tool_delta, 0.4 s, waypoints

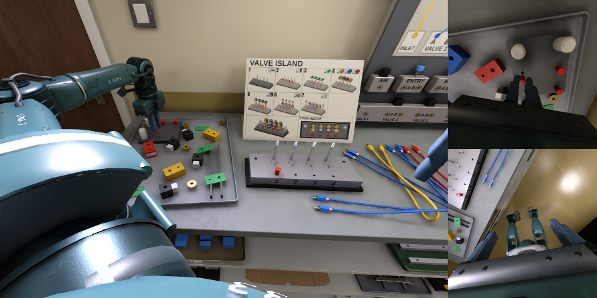R 264 149 101, 0 100 0, 70 0 -72, 110. L -252 388 595, 0 100 1, 30 -1 95, 14. Base. Head 46 40. Camera 1355, 0 64 77, 100 0 0

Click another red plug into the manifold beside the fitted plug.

L460495448500501512487 B500500500 E499500
